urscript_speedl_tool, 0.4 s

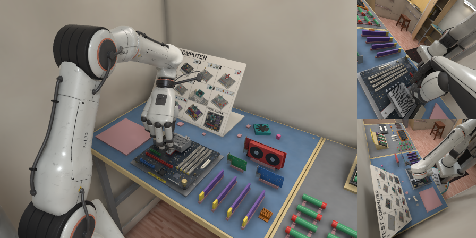R -56 592 734, 2 100 0, -24 0 -97, 8, tips 21 51 176, 34 80 178, 9 82 178, -14 58 81, -31 60 73. Base. Camera 667, -2 56 83, 100 4 0

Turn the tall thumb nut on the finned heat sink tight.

speedl(in_tool([0.001, 0.000, 0.001, -0.01, -0.01, 1.88]), a=5)
rq_move(255)
set_thumb([0.000, 0.000, 0.000])
set_index([0.000, -0.003, 0.000])
set_middle([0.000, 0.000, 0.000])
set_ring([-0.001, 0.004, -0.002])
set_little([0.000, 0.000, 0.000])
set_base([0.000, 0.000, 0.000])
